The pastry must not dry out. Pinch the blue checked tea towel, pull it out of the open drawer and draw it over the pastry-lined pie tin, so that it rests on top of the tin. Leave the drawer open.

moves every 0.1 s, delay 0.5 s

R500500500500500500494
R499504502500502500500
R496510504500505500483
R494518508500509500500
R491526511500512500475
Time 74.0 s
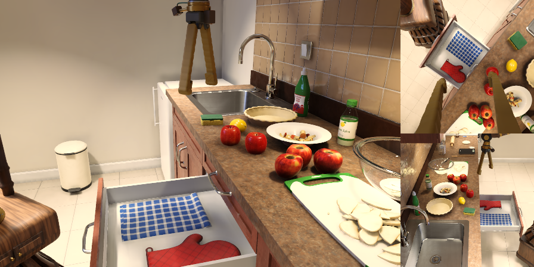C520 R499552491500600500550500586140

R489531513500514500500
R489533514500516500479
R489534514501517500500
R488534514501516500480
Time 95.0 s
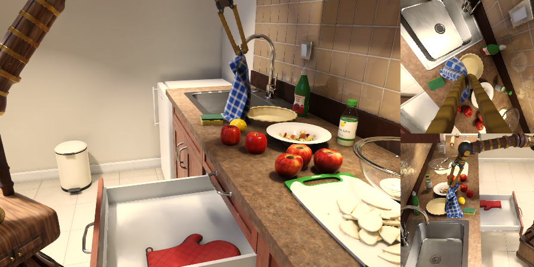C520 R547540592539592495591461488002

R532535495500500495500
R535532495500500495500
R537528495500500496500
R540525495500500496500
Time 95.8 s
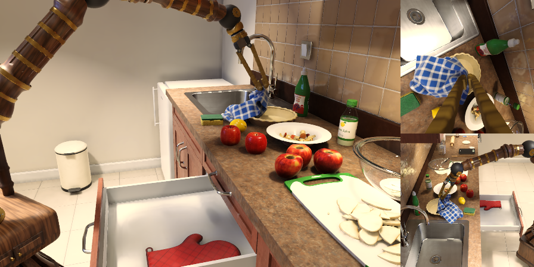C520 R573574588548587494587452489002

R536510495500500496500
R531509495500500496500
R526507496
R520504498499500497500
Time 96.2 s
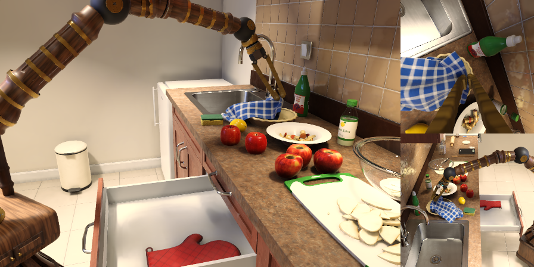C520 R593583586552585493584447489002

R516505498
R511502498500500498500
R507502499
hold
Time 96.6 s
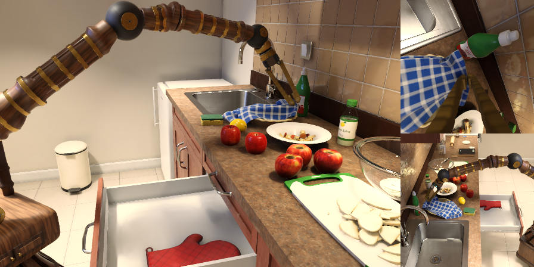C520 R607587584555583493582444489002

hold
R500499499500500499500
hold
hold
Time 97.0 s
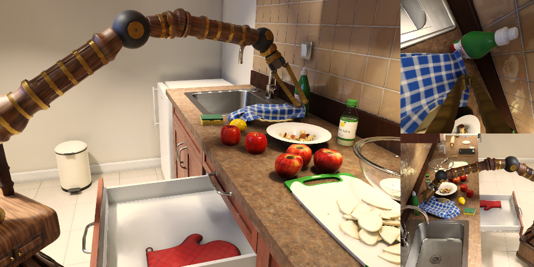C520 R612588583557582493581443490002

hold
hold
hold
R499500496
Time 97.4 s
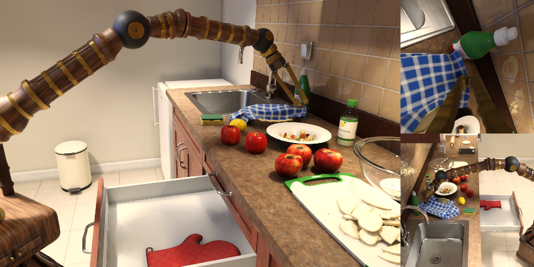C520 R612588583558581493581442490002

R499502492
R500503490
R500503489
R499502489
R499502491
R500501496
hold
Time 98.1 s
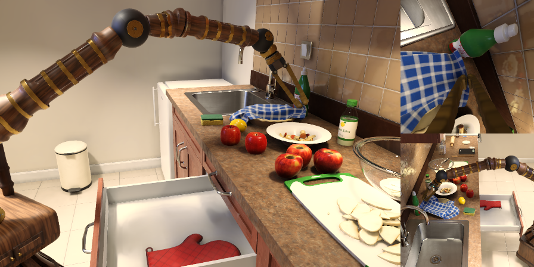C520 R612589581558581493581442490002

hold
R500499500
hold
hold
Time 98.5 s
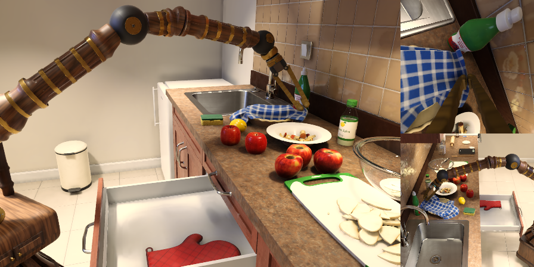C520 R612590577558581493581442490002

R500499500500500500520
hold
hold
hold
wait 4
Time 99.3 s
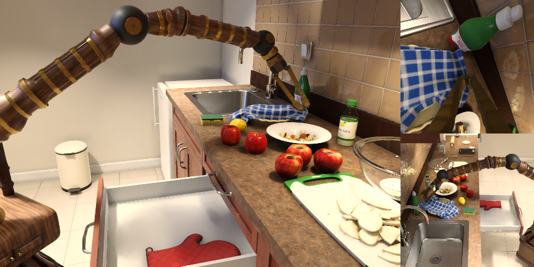C520 R612590577557582493581442490002

R498496500
R496488500
R492477501
R487468502500500501500
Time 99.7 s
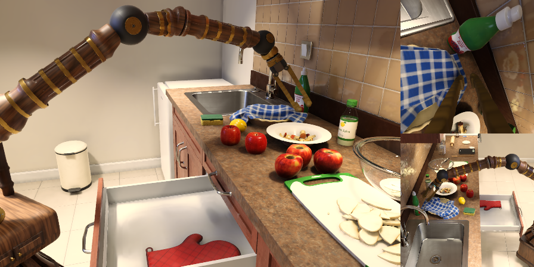C520 R612590577558581493581442490022

R481463503500500501509
R476461503500500502500
R471463504500500503522
R467467504500500503500
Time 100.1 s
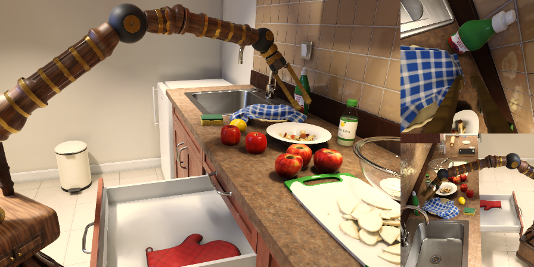C520 R610585577558581493581442490022

R463469504500501503536
R462471505501501504500
R461472506501500505540
R461472506500500505534
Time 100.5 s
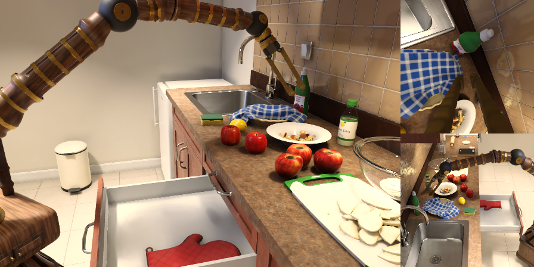C520 R600569579556583493582444490022

R462474505500500504537
R466476504501500504500
R471479503501500504525
R479485503500500503500
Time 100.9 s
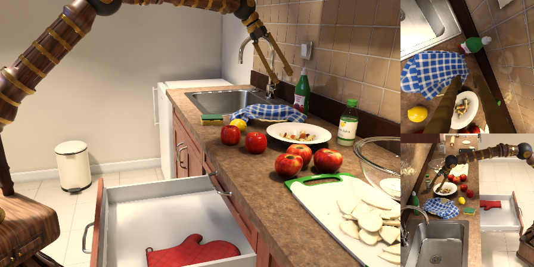C520 R583556581552585494584448489047

R487491502
hold
hold
hold
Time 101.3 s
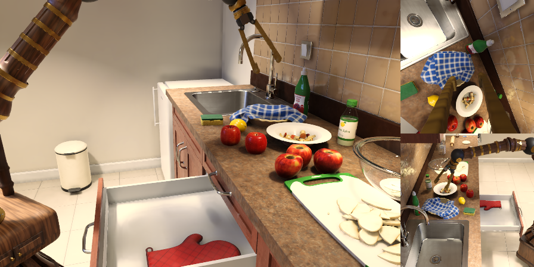C520 R568545583548588494587452489083

hold
hold
hold
hold
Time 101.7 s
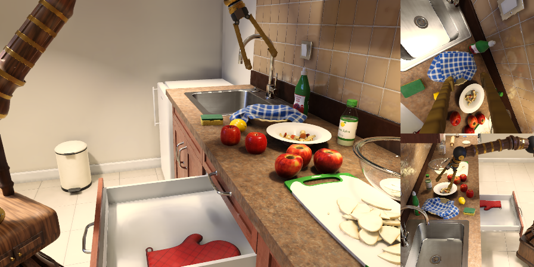C520 R565543583547588494587453489090

hold
hold
hold
hold
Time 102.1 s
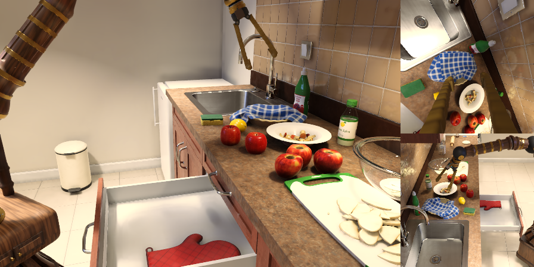C520 R565543583547588494588453489090

hold
hold
hold
hold
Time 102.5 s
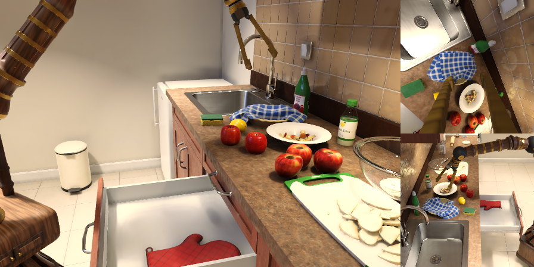C520 R565543583547588494588453489090

done
